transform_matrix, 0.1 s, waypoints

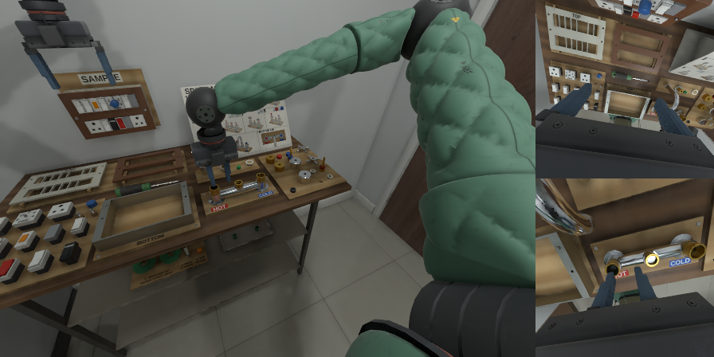R 608 -80 934, 0 -1 -100, 1 -100 1, 34. L 828 188 1175, 0 0 -100, 0 -100 0, 110. Base. Head -23 38. Camera 143 -32 1294, 72 -31 -62, -39 -92 1
right matrix: 1.000 0.015 -0.003 0.608 0.015 -1.000 -0.006 -0.080 -0.003 0.006 -1.000 0.934; gripper: 0.034
left matrix: 1.000 0.000 -0.003 0.828 0.000 -1.000 0.000 0.188 -0.003 0.000 -1.000 1.175; gripper: 0.110
base: 0.000 0.000 0.000
head: -0.401 0.663

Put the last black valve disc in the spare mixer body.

right matrix: 1.000 0.018 0.000 0.592 0.018 -1.000 -0.004 -0.158 0.000 0.004 -1.000 0.934
left matrix: 1.000 0.000 -0.002 0.827 0.000 -1.000 0.001 0.186 -0.002 -0.001 -1.000 1.176
base: 0.000 -0.001 0.001
head: -0.391 0.662
